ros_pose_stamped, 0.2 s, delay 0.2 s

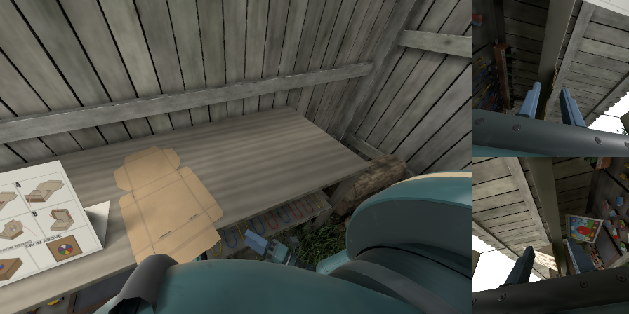R 296 -161 818, 84 55 0, 1 -1 -100, 55. L 322 163 819, 95 -32 1, -1 0 100, 32. Base. Camera 105 -33 1408, 67 -29 -69, -39 -92 0
right_pose: {position: {x: 0.2955, y: -0.1609, z: 0.8180}, orientation: {x: -0.624, y: 0.331, z: -0.342, w: 0.619}}
right_gripper: {position: 0.0547}
left_pose: {position: {x: 0.3224, y: 0.1627, z: 0.8188}, orientation: {x: 0.572, y: 0.412, z: 0.416, w: 0.575}}
left_gripper: {position: 0.0324}
base: {forward: 0.0000, left: 0.0000, turn_left: 0.000}

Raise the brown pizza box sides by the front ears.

right_pose: {position: {x: 0.2956, y: -0.1609, z: 0.8181}, orientation: {x: -0.624, y: 0.331, z: -0.342, w: 0.619}}
left_pose: {position: {x: 0.3389, y: 0.1570, z: 0.8196}, orientation: {x: 0.572, y: 0.411, z: 0.415, w: 0.575}}
left_gripper: {position: 0.0014}
